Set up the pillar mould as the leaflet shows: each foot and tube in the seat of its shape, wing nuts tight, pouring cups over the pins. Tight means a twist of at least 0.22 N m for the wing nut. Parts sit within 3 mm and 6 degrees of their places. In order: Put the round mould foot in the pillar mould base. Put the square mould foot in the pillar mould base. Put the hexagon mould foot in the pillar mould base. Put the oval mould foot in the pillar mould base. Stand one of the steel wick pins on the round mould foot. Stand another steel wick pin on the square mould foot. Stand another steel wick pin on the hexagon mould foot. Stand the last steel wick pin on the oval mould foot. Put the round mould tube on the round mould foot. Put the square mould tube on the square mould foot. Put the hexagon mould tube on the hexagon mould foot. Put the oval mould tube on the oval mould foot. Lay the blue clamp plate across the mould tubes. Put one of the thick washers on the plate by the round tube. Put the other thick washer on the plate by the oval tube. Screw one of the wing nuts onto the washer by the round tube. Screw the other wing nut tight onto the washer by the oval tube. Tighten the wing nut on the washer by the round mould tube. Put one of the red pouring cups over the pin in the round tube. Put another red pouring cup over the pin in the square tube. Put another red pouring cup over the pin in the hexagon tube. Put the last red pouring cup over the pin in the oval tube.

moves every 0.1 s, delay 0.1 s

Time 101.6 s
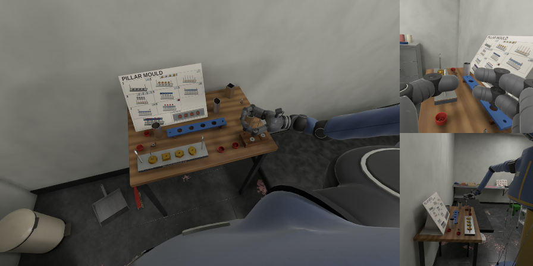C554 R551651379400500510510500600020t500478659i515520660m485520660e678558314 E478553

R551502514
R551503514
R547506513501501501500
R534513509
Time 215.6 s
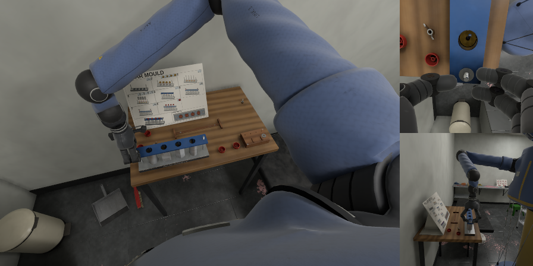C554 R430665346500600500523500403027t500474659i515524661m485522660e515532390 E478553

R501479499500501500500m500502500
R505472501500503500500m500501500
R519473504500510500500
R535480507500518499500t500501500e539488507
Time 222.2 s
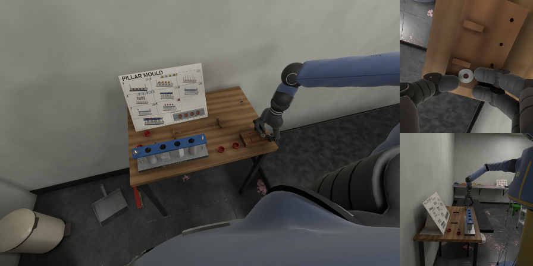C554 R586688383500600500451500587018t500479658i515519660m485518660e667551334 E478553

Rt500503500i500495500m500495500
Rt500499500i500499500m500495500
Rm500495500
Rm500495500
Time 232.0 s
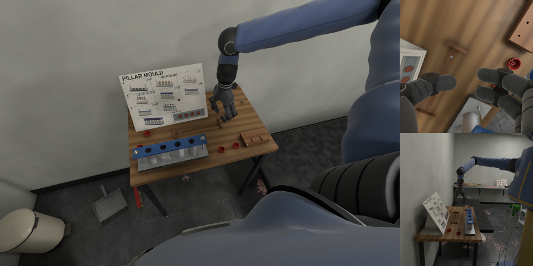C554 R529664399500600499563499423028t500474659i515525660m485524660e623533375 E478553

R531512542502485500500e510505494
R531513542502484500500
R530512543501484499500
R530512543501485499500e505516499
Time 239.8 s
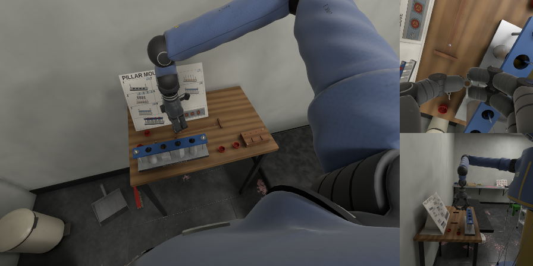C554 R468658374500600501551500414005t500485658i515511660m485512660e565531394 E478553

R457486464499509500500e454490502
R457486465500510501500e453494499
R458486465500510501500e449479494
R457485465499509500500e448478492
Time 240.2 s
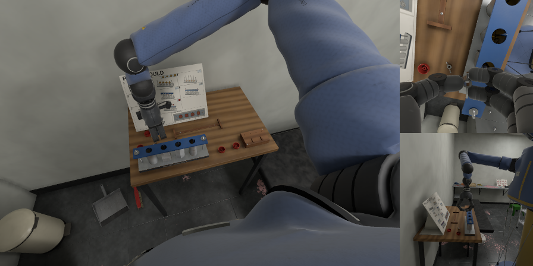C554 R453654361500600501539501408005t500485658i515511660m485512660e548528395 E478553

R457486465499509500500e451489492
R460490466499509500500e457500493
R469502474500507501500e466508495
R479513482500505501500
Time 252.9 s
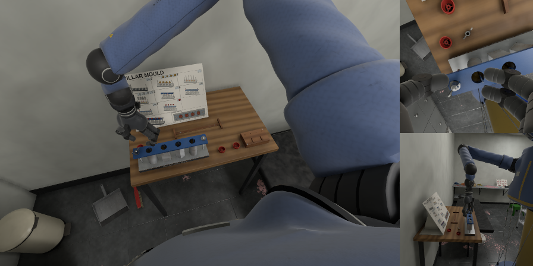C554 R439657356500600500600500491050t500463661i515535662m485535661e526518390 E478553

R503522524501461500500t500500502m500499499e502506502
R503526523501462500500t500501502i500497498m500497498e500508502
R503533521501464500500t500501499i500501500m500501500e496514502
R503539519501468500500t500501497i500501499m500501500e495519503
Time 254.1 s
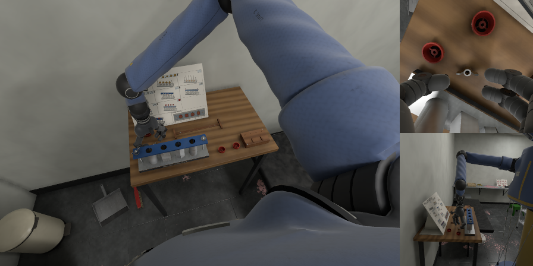C554 R442687372501600499571500570049t500464659i515535660m485535661e524533392 E478553

R498501500501501501500e505509502
R498503501e507515503
R500505501e507518503
R500506500e507517503
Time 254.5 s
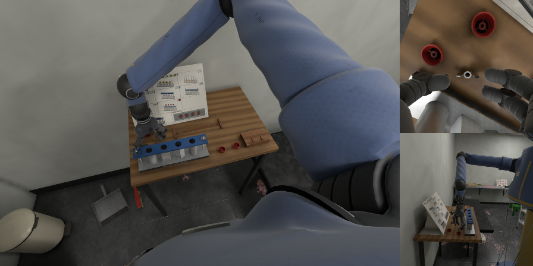C554 R441688373500600500572500570049t500464659i515535660m485535661e525536393 E478553

R499509498e501516501
R499511498
R499510498
R499507499
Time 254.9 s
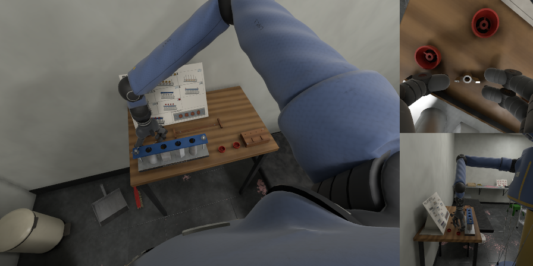C554 R441692372500600500572500570049t500464659i515535660m485535661e526541394 E478553

R500505499
R500502499
hold
R499499499
hold
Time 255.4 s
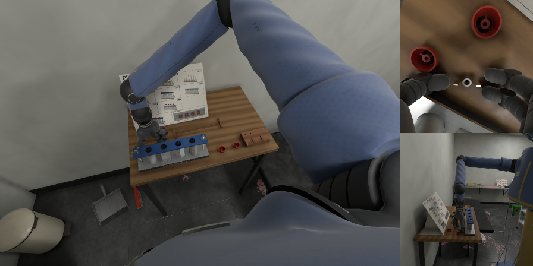C554 R441694373500600500572500570049t500464659i515535660m485535661e526543394 E478553

hold
Rt500504499i500495499m500496499
Rt500511499i500487499m500488499
Rt500511500i500488500
Rt500512500i500488500m500488500
Rt500500499i500501500m500500499
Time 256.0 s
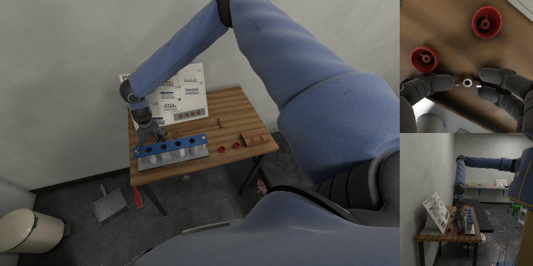C554 R441694373500600500572500570029t500474659i515525660m485525660e526543394 E478553

Rt500500499i500500499m500500499
Rt500499500i500496500m500496500
Rt500503501i500495501m500496501
Rt500504501i500496501m500496501
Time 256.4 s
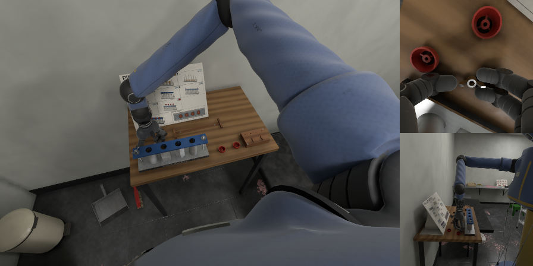C554 R441694373500600500572500570024t500475658i515521660m485522660e526543394 E478553

Rt500501500i500500499m500499500
Rt500502499i500498499m500498499
Rm500498499
hold
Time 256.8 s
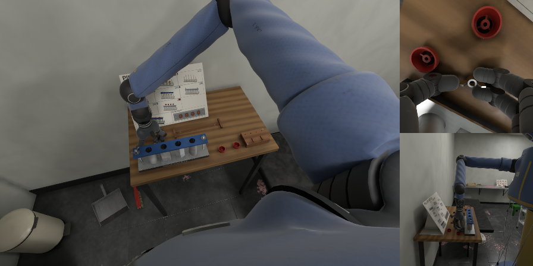C554 R441694373500600500572500570019t500478658i515519660m485519660e526543394 E478553

hold
Rt500501500i500499500m500499500
hold
Rm500499500
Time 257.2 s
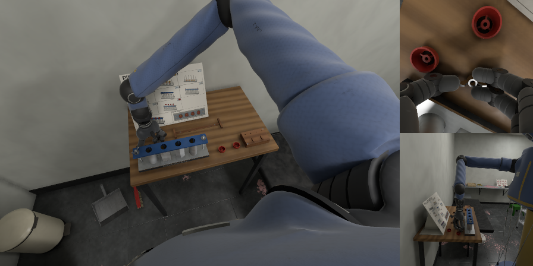C554 R441694373500600500572500570017t500479658i515518659m485518660e526543394 E478553

Rt500501500i500499500m500499500
R501499500500498500500
R502499502500494500500i500499500m500499500
R503499504500490500500t500501500
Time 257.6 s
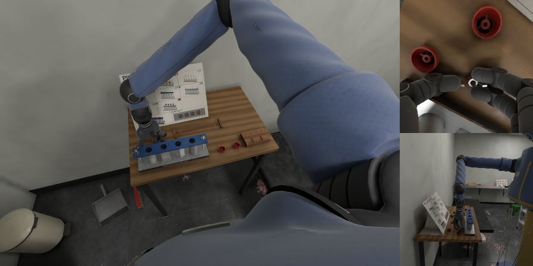C554 R442694373500600500570500571015t500480658i515516659m485517660e526542394 E478553

R504499505500487500500
R504499506501485499500i500499500m500499500e507503502
R505499507501485499500e512511503
R505499507500485500500i500501500m500501500e510507502
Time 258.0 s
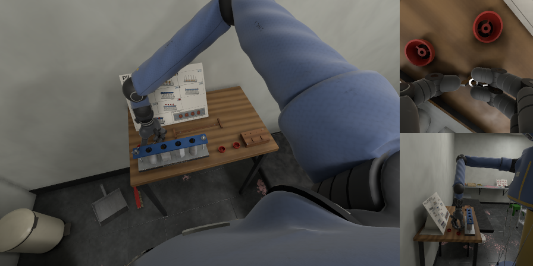C554 R443695376500600500554500584014t500480658i515516659m485517660e529544394 E478553

R505499506500486500500i500500501m500499500e506500501
R503498504500489500500
R501499502500493500500i500501500m500501500
Ri500499500m500499500
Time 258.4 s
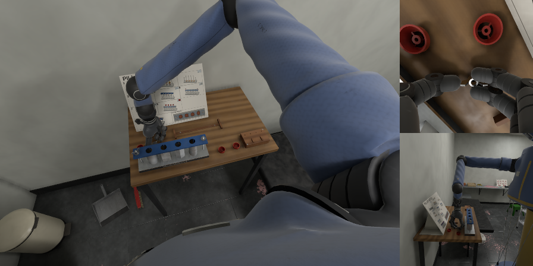C554 R445695378500600500539500592014t500480658i515516660m485516660e530543394 E478553

hold
R500499499i500501500m500501500
Ri500499500m500499500
Rt500496502i500503501
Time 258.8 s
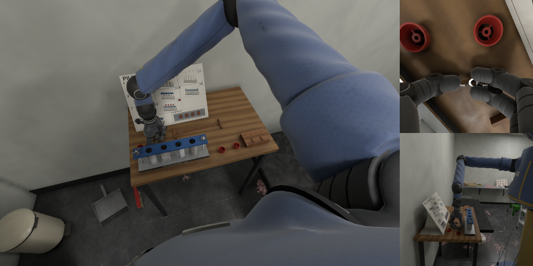C554 R445695379500600500536500593014t500480658i515516660m485517660e531543394 E478553

Ri500502499m500499500
Rt500495503i500503502
Rt500495502i500503501
Rt500495502i500503501
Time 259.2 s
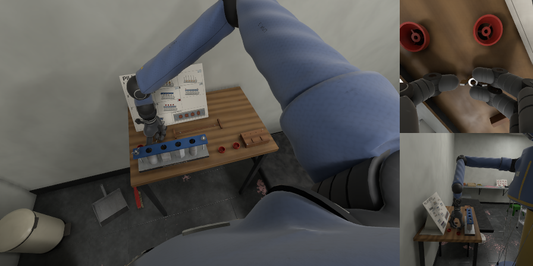C554 R445695379500600500537500593019t500476661i515519661m485516660e531543394 E478553

Rt500495502i500503501
Rt500495502i500503501
Rt500495502i500503501
Rt500495502i500503501
Rt500495502i500503501
Rt500495502i500503501
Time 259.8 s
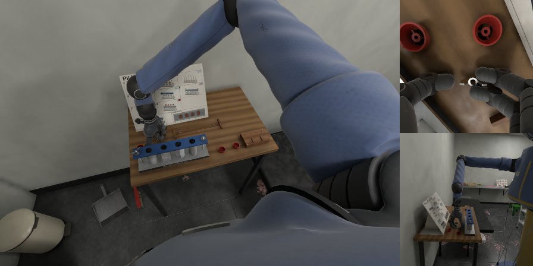C554 R445695379500600500537500593027t500470662i515523662m485516660e531543395 E478553

Rt500495502i500503501
Rt500495502i500503501
Rt500495502i500504501
R499497498t500495502
R500493498t500495502i500504501
R500487499t500496501i500504501
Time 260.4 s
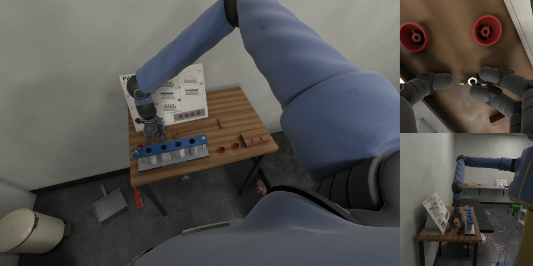C554 R445694379500600500537500593034t500466664i515528664m485516660e531543395 E478553

R499482499t500499500i500502501
R499484498t500501500
R500489498i500499501
R500495499500499499500
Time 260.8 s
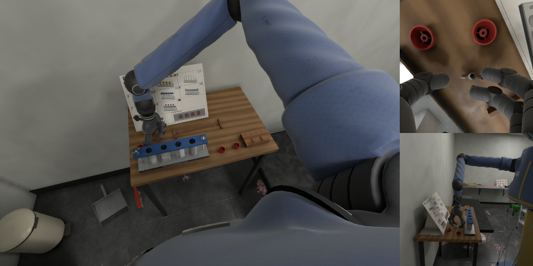C554 R445688379499600500537500593038t500463664i515531665m485516660e532539394 E478553

hold
Ri500500501
hold
R500498499500501500500t500503494i500504494m500509500
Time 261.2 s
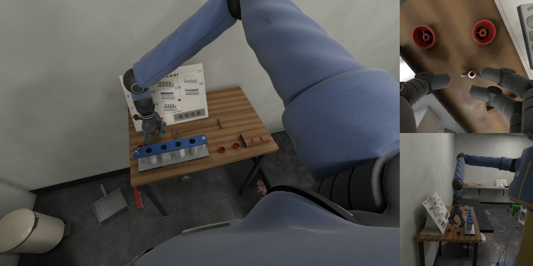C554 R445687379500600500536500593037t500464665i515531666m485516660e532538394 E478553

R500495499500503500500t500510494i500496494
R500492499500506500500i500495495
R500491500500513500500t500501498i500499498m500503500
R499491500500520500500t500499499i500500499m500499500
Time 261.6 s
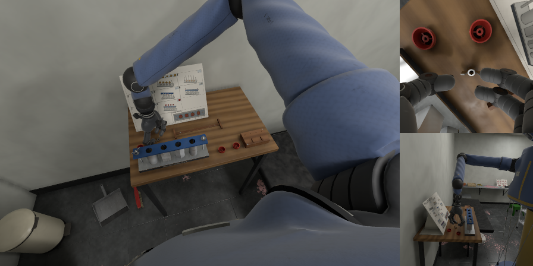C554 R446685379500600500546500589031t500473659i515528660m485524660e533537395 E478553

R499492500500527500500t500501500i500497500m500500501
R500493501500533500500t500502500i500498500m500499500
R500495501500536500500t500503499i500497499e509510502
R500497502500537500500t500503499i500498499m500498499e506511501
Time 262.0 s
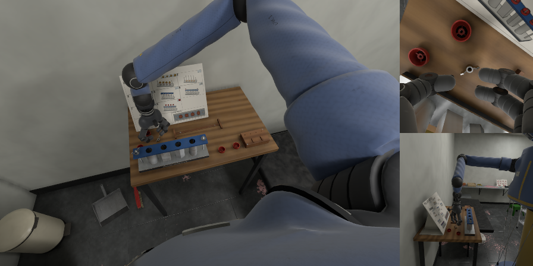C554 R446683380500600500581500559030t500473658i515526660m485524660e537541395 E478553

R499498501501537500500t500501500i500499500m500500499
R500500501500536500500t500501500i500499500m500499499
R500501501500530501500t500500501i500499501m500502501
R501505501500524500500
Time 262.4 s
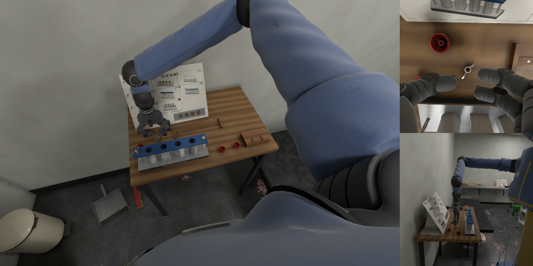C554 R446682381500600500599500511027t500474658i515525659m485523659e540545396 E478553

R499508500500514500500
R499509499500506500500
hold
R500501498
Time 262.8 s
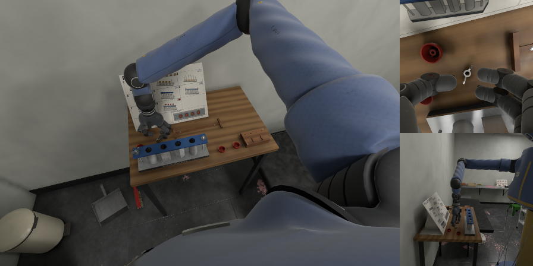C554 R446685381500600500600500497028t500474659i515525660m485525660e540549396 E478553

hold
hold
R499502499501498500500
R499505499501496500500
R499507498
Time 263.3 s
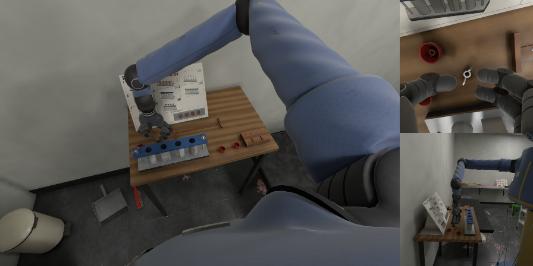C554 R446687381500600500600500500028t500474659i515525660m485525660e539549396 E478553

R499507499
R500509499e497505501
R500511499
R499510499500499500500
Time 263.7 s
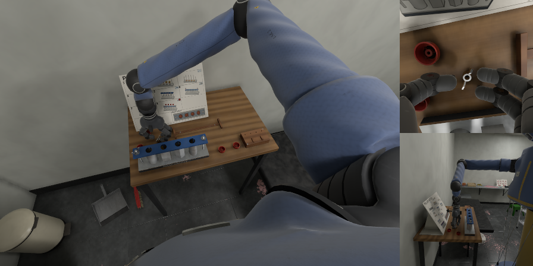C554 R446692381500600501600500500028t500474659i515525660m485525660e538552396 E478553

R499508498
R499504499
R500503499
R500502499
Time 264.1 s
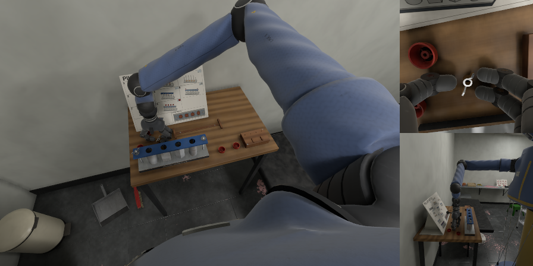C554 R446695381500600500600500501028t500474659i515525660m485525660e538554395 E478553

R500502499
hold
R499500499
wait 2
Rt500505500i500495500m500495500
hold
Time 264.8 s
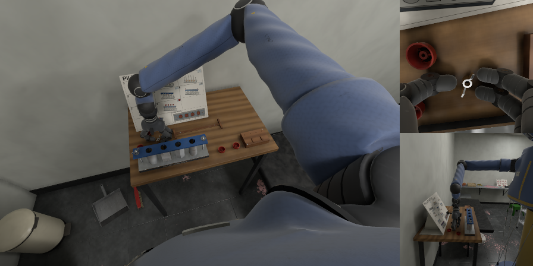C554 R446696381500600500600500501028t500475659i515524660m485524660e538555396 E478553

R499499499i500495500
Rt500503500i500495500m500496500
Ri500495500m500496500
R500499498t500503500i500495500m500496500
